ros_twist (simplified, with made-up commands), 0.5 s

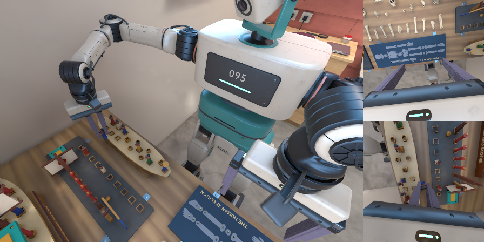R 416 -367 125, 2 0 -100, 96 -27 2, 18. L 371 190 266, 0 0 -100, 0 -100 0, 128. Base. Camera 560 134 644, -55 -42 -72, -63 78 3

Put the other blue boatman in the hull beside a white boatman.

right_twist: {linear: {x: -0.066, y: 0.016, z: -0.002}, angular: {x: -0.02, y: 0.00, z: -1.61}}
right_gripper: {position: 0.000}
left_twist: {linear: {x: 0.000, y: 0.000, z: 0.000}, angular: {x: 0.00, y: 0.00, z: 0.00}}
left_gripper: {position: 0.128}
cmd_vel: {linear: {x: 0.000, y: 0.000}, angular: {z: 0.000}}
